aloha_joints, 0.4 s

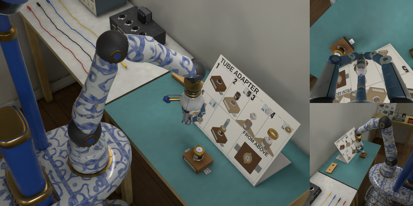R joints 5 15 -8 116 4 49 -44, 444 -77 147, 0 1 -100, 87 49 1, 15, tips 0 -15 145, 13 8 146, -14 8 145. Torso joints 527. Base. Camera -247 -885 1423, 37 55 -75, 84 -55 0
[0.082, 0.266, -0.141, 2.021, 0.064, 0.856, -0.776, 0.10, 0.000, -0.015, 0.145, 0.013, 0.008, 0.146, -0.014, 0.008, 0.145, 0.527, 0.000, 0.000, 0.000]

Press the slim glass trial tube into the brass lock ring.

[0.318, 0.280, -0.112, 1.989, 0.042, 0.881, -1.507, 0.00, 0.000, 0.000, 0.137, -0.007, -0.003, 0.133, 0.006, -0.003, 0.133, 0.527, 0.000, 0.000, 0.000]
